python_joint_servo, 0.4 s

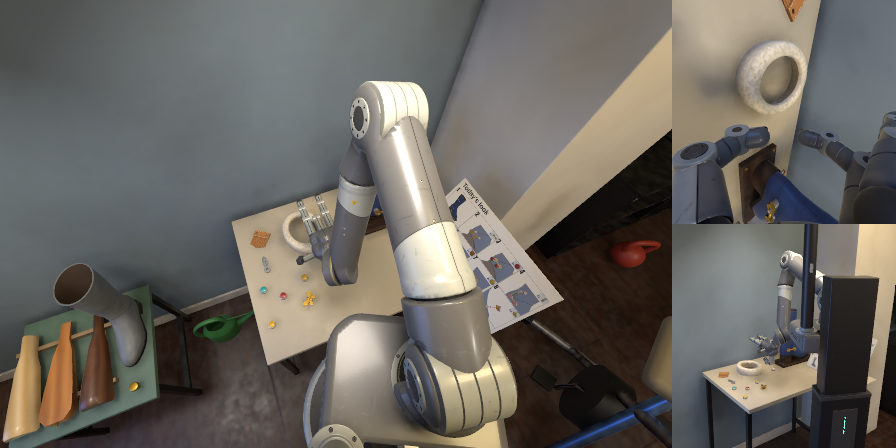R joints -17 62 16 134 34 -77 1, 497 256 125, 70 29 -66, 56 36 75, 34, tips 0 -30 158, 30 124 157, 0 27 161, -30 122 159. Torso joints 891. Base. Head 5 59. Camera 8 162 1005, 51 5 -86, 9 -100 0
arm.servo_j([-0.298, 1.084, 0.282, 2.334, 0.597, -1.352, 0.012])
arm.gripper.move(0.034)
arm.move_thumb(0.000, -0.030, 0.158)
arm.move_index(0.030, 0.124, 0.157)
arm.move_middle(0.000, 0.027, 0.161)
arm.move_ring(-0.030, 0.122, 0.159)
torso.move(0.891)
base.move(0.000, 0.000, 0.000)
head.move(0.087, 1.028)

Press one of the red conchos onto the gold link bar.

arm.servo_j([-0.429, 1.006, 0.311, 2.287, 0.642, -0.880, -0.224])
arm.move_thumb(0.000, -0.029, 0.158)
arm.move_index(0.030, 0.125, 0.158)
arm.move_middle(0.000, 0.027, 0.160)
arm.move_ring(-0.030, 0.125, 0.157)
